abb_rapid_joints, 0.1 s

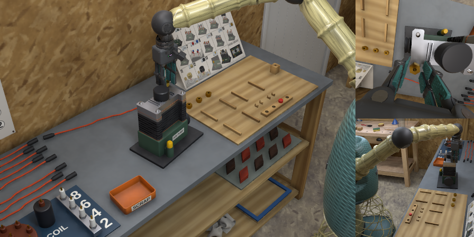R joints 129 17 52 80 -49 -78 67, 832 -37 240, 0 -1 -100, 38 93 -1, 34. Torso joints 503. Camera 92 1217 1197, 38 -69 -62, -88 -48 -1
MoveAbsJ [128.9,17.4,52.3,79.7,-48.7,-78.0,66.9], vmax, fine, tool0;
g_MoveTo 33.7;
Set_torso [503.4];

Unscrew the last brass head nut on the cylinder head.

MoveAbsJ [131.4,15.7,47.8,79.8,-44.4,-75.5,91.7], vmax, fine, tool0;
